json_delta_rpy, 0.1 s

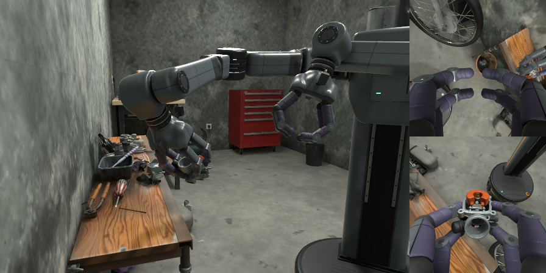R 561 -508 116, -60 8 -80, -5 99 14, 53, tips 23 -36 176, 22 36 175, -22 11 173, -22 -17 173. L 489 -250 206, 36 -23 -90, 22 -92 32, 14, tips 22 17 156, 22 -17 156, -22 -17 156, -22 17 156. Camera 1171 -130 337, -86 -47 -18, -48 88 0

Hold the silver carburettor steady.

{"right": {"position": {"x": -1.9, "y": 16.7, "z": 0.6}, "rotation": {"roll": 0.6, "pitch": 1.3, "yaw": -3.7}, "grip": 0.25}, "left": {"position": {"x": -0.6, "y": 3.5, "z": -0.3}, "rotation": {"roll": 0.6, "pitch": 0.9, "yaw": -0.2}}}
